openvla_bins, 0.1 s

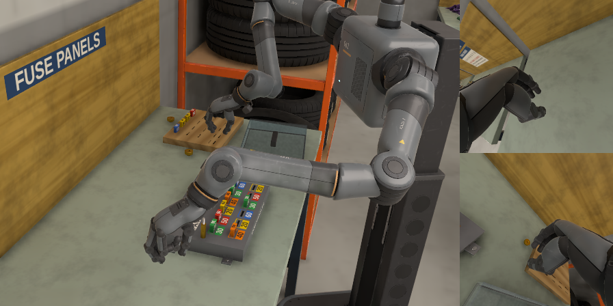R -35 -79 1745, -7 77 64, -96 -23 17, 24, tips 17 27 123, 25 67 125, 6 67 125, -13 41 66. L -123 207 1112, -4 89 45, 94 -12 32, 30, tips 17 -24 124, 26 -70 125, 6 -70 124, -13 -40 67. Base. Camera 872, 5 -88 -46

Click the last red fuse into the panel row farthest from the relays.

123 121 144 126 128 129 65 128 128 128 128 128 128 128 128 128 128 128 128 128 128 128 128 128 128 81 128 128 128 128 128 128 128 128 128 128 128 128 128 128 128
